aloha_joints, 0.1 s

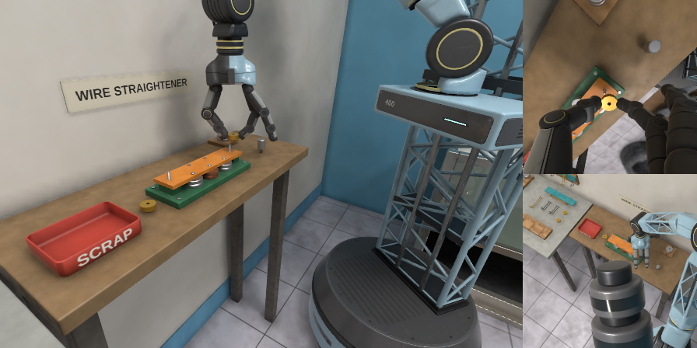R joints 45 38 48 116 -39 46 -141, 626 -72 98, -4 1 -100, -97 22 4, 23, tips 0 -25 175, 30 95 177, 0 21 177, -30 95 176. Torso joints 483. Camera 785 585 307, -31 -85 -43, -95 32 4
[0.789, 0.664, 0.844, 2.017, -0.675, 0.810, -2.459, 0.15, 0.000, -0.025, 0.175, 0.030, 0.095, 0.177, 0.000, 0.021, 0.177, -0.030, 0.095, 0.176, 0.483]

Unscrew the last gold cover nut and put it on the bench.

[0.719, 0.596, 0.757, 2.081, -0.582, 0.723, -2.101, 0.05, 0.000, -0.013, 0.171, 0.030, 0.095, 0.177, 0.000, 0.003, 0.171, -0.030, 0.095, 0.177, 0.483]
